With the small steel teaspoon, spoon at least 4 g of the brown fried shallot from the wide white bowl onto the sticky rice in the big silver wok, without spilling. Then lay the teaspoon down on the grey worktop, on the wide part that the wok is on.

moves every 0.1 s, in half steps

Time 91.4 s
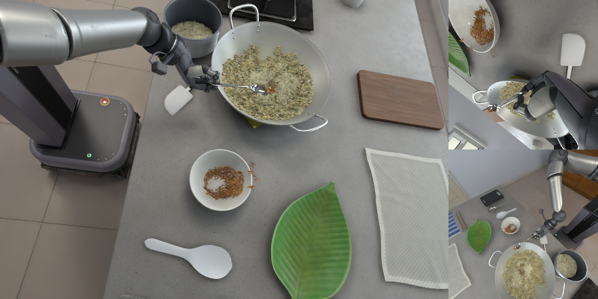C567 R519633344599505486494600499000t515532590i516542591m505538552r492537547e437567307

R526488558471472550500
R526486554467472556500t501508496i502492494e540444585
R524486544462472554500e537462580
R522488531457470552500t501507497i502493495
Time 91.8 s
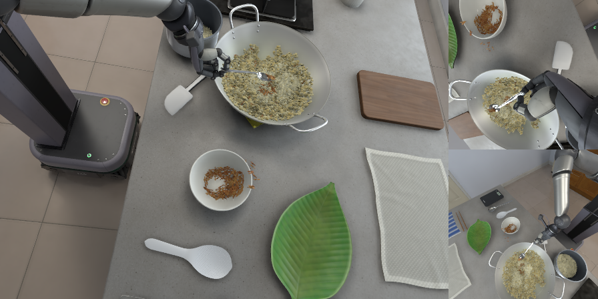C567 R523632353595532498468592479000t515532590i516542591m505538552r492537547e443558320

R517488516451466546500
R516490506447464542500
R514490502443464539500
R516490501442464537500
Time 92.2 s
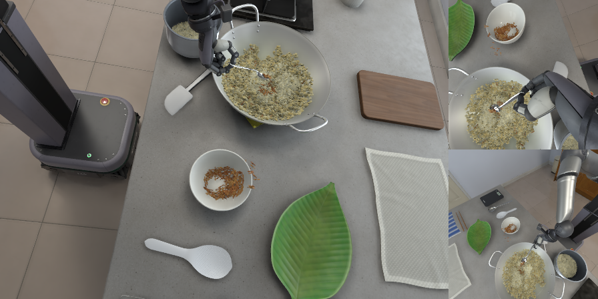C567 R526631354584554503455572447000t515532590i516542591m505538552r492537547e448557330

R518492505442462537500
R519492506442462537500
R520492510446464535500
R519492511450468534500
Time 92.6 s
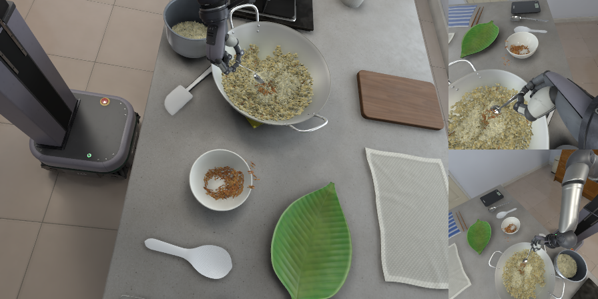C567 R529631355571571499457542420000t515532591i516542591m505538552r492537547e452558340

R516490510461474526500
R509486505474484519500
R497472486486498512500
R483456466493512504500
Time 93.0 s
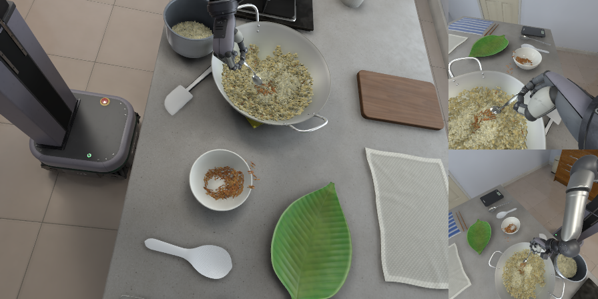C567 R531629355562578493463521410000t515532591i516542591m505538552r492537547e454560347

R467440438496526497500
R455432417499538494500
R446444399500546491500
R444466389500550491500
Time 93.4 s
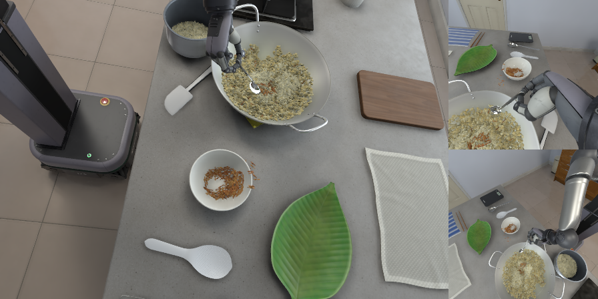C567 R526621345561577483451521416000t515532591i516542591m505538552r492537547e450554340

R444488381498550492500
R446504380496550493500
R448522381496548493500
R453542385495546494500
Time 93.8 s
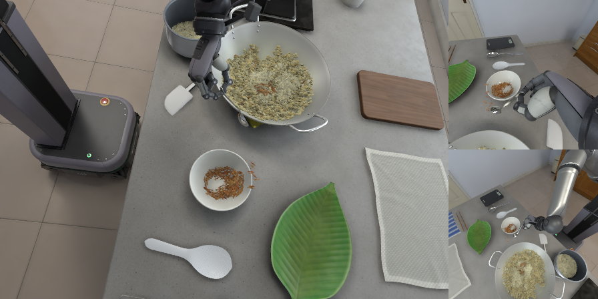C567 R517619323557574464428523434000t515532591i516542591m505538552r492537547e446553331

R456566392495542494500
R462584400496538495500
R468584416496532495500
R473572431496526497500
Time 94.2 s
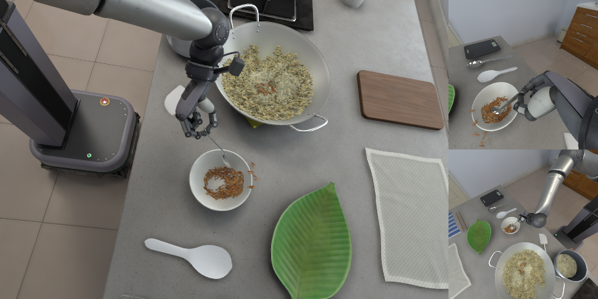C567 R510631305549572451416524451000t515532591i516542591m505538552r492537547e447559325

R482546455
R489524478499508498500
hold
hold
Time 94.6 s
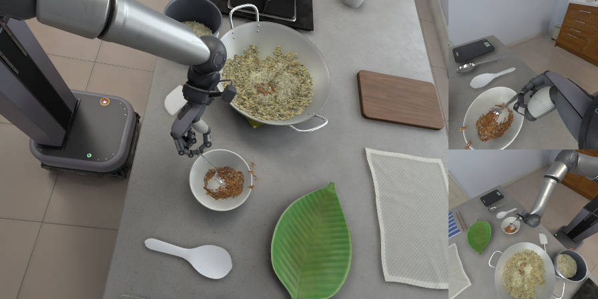C567 R508637299546571447413525457000t515532591i516542591m505538552r492537547e447563323

hold
hold
hold
hold
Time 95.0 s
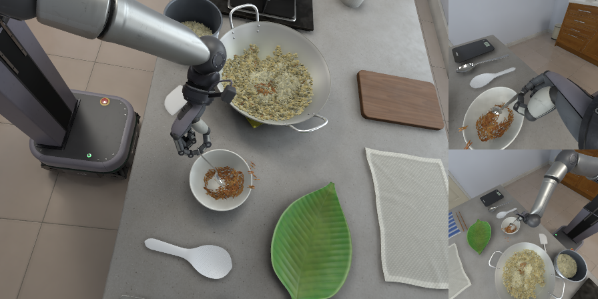C567 R508637299546571447413525457000t515532591i516542591m505538552r492537547e447563323

R497496504
hold
R499496503
hold
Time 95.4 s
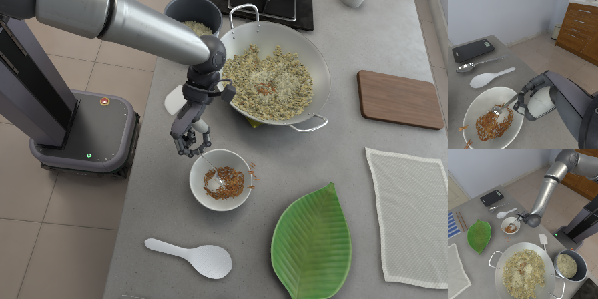C567 R508637300547571447413525457000t515532591i516542591m505538552r492537547e447563323

hold
hold
hold
hold
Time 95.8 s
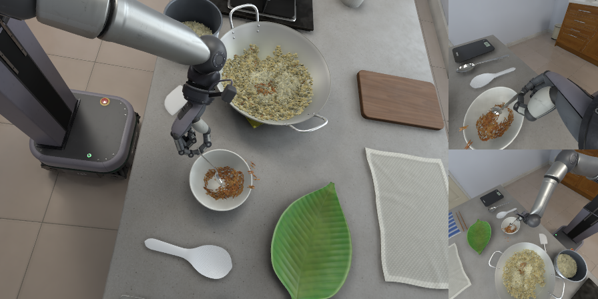C567 R508637300547571447413525457000t515532591i516542591m505538552r492537547e447563323

R493508499489492496500
R487518495481484494500
R480528492471476490500
R479534488467472487500
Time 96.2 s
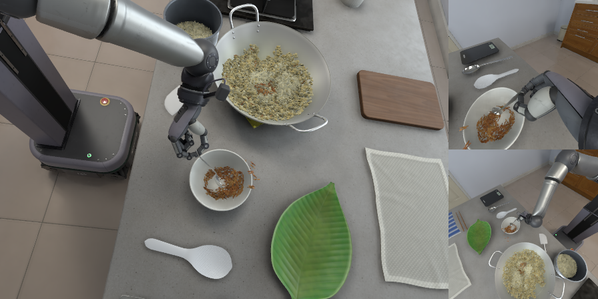C567 R507639299552565444417523450000t515532591i516542591m505538552r492537547e447563323

R479538484464468486500
R478540482464468486500
R480540483470472488500
R484540486475478490500
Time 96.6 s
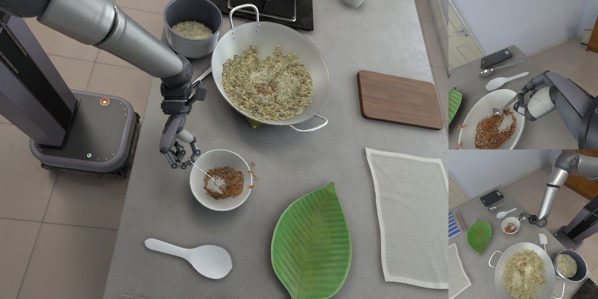C567 R505645296564551443427518434000t515532591i516542591m505538552r492537547e449564325

R492538493487488491500
R501534502497496495500
R516522514509500496500t501508496i501494496
R529510524516504497500
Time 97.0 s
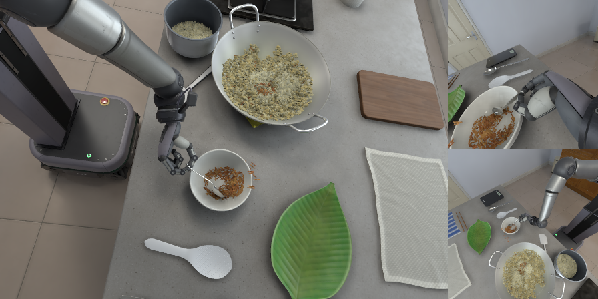C567 R504651295570544445433517428000t515532591i517542591m505538552r492537547e451569326

R534500532522510496500
R534494537526516494500
R530492539525526492500
R527492538522534491500t502508496i499493495
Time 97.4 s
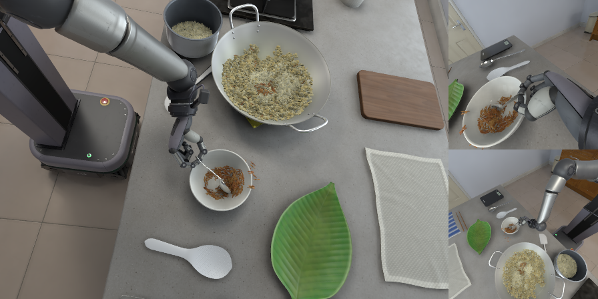C567 R509652299568549446429527435000t514532591i519542591m505538552r492537547e451570327

R526494539521540488500t502509495i499492495
R525496537518544487500
R523498533517544485500t503509495
R524500531514546484500
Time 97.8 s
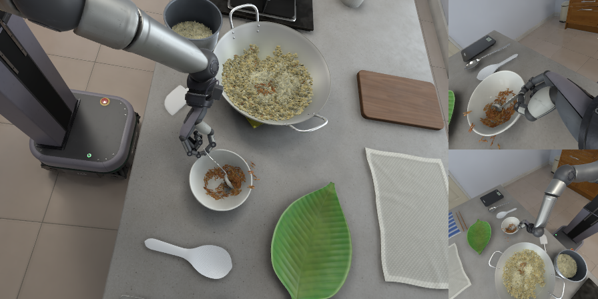C567 R514651305557552436418539458000t514532590i517542591m505538552r492537547e454574330

R523500529513546480500t503508496i501493496
R525500528512546479500t502508496
R525500528508544476500
R524502526507540474500
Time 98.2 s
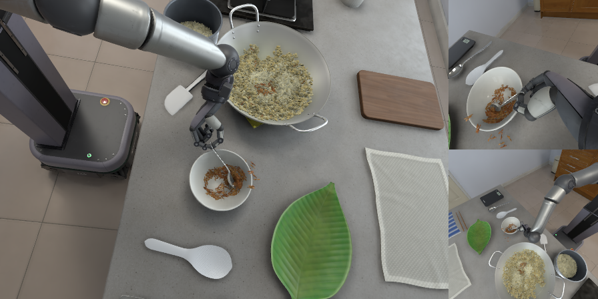C567 R517651309547551428415549480000t515532590i516542592m505538552r492537547e457582336

R517502521508532467500
R509502513510522462500
R499500507512514456500
R493500504515508453500
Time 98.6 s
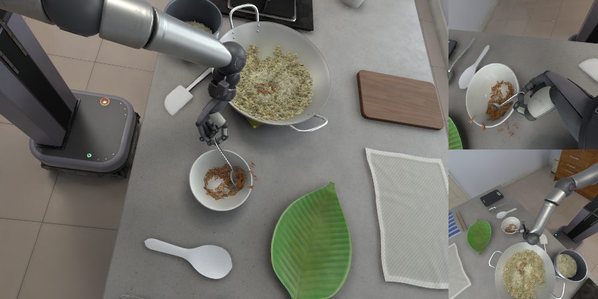C567 R520652311543546422426567499000t515532590i516542592m505538552r492537547e457582336

R492502502517506452500
R493504504519506453500
R495502504519506453500
R495500504520508455500
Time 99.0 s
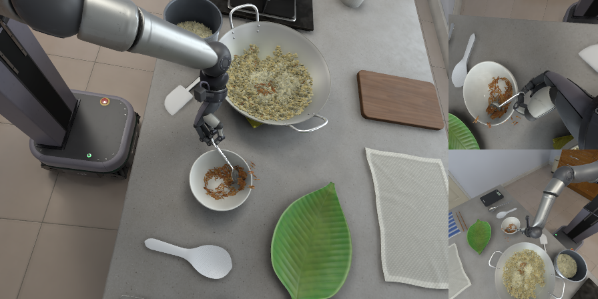C567 R519652312552541425446584508000t515532590i516542592m505538552r492537547e453575328

R493498504517510454500
R490498503516510455500
R488496503511510454500
R487496504507510454500
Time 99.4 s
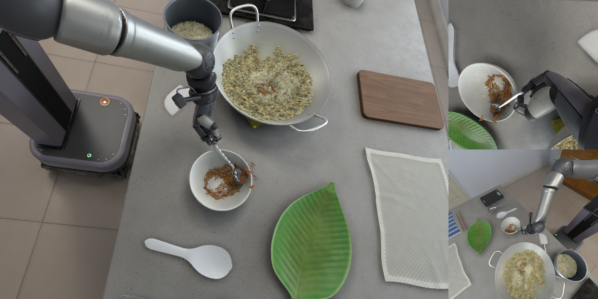C567 R519652312557534425470593519000t515532590i516542592m505538552r492537547e449570322

R483494502501506453500e486474489
R479494499497502453500e488480490
R479492497491498453500
R479490494485494456500
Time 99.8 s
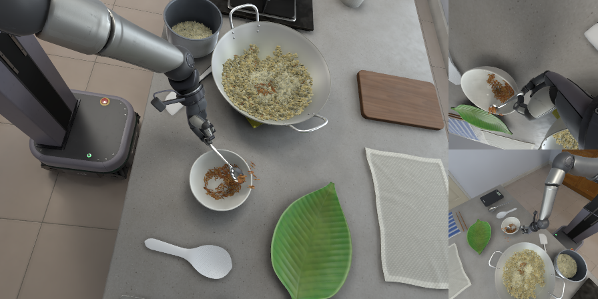C567 R516651311562517424495598518000t515532590i516542592m505538552r492537547e447566320

R482484491481490460500
R484478490478488469500
R488480495483492479500
hold
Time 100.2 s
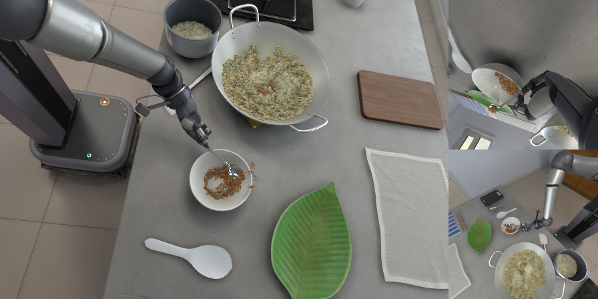C567 R513648309568497427513599508000t515532590i516542592m505538552r492537547e446566318

hold
hold
hold
hold
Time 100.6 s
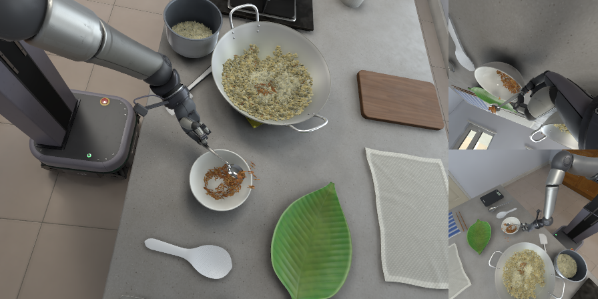C567 R513647309568495427514599506000t515532590i516542592m505538552r492537547e446566318

hold
hold
Re493510486
Re482530462
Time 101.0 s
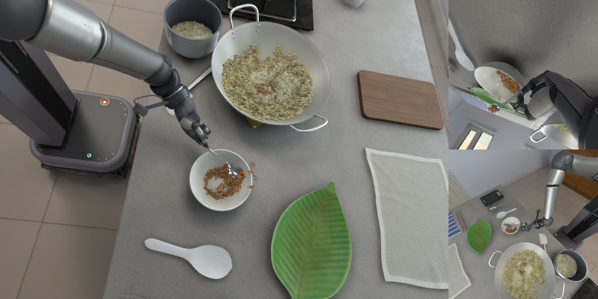C567 R513647309568495427514599506000t515532590i516542592m505538552r492537547e445567317

Re473552444
Re464562435
Re460568437
Re463572447
